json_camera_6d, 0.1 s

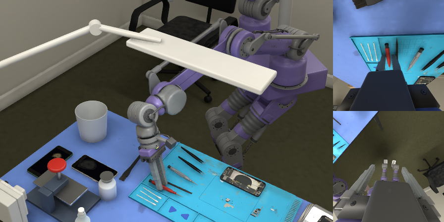R 5 -426 1491, -4 79 61, -21 -61 77, 80. L -15 225 1279, 23 91 35, 52 -42 75, 18. Camera 1730, 4 -79 -61
{"right": {"position": [0.005, -0.426, 1.491], "rotation": [-0.976, 0.097, -0.195, -0.213, -0.605, 0.767], "gripper": 0.080}, "left": {"position": [-0.015, 0.225, 1.279], "rotation": [-0.825, -0.013, 0.565, 0.518, -0.417, 0.747], "gripper": 0.018}}

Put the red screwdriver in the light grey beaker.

{"right": {"position": [0.005, -0.426, 1.491], "rotation": [-0.976, 0.097, -0.195, -0.213, -0.605, 0.767], "gripper": 0.080}, "left": {"position": [-0.016, 0.225, 1.279], "rotation": [-0.825, -0.013, 0.565, 0.518, -0.417, 0.747], "gripper": 0.018}}
